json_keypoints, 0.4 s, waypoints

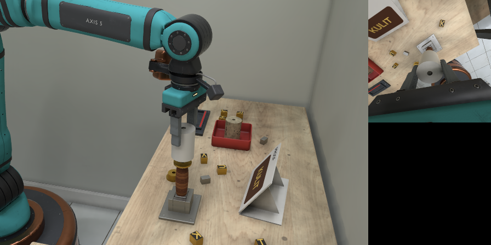R 635 -335 217, 0 0 -100, -67 -75 0, 53. Camera 510 -1026 614, 16 87 -46, 99 -16 3
{"arm": {"points": [635.0, -334.9, 337.2, 658.8, -308.2, 217.0, 610.5, -362.3, 217.3]}}

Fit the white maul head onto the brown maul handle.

{"arm": {"points": [635.1, -334.5, 319.4, 655.6, -311.4, 199.3, 614.0, -358.1, 199.5]}}
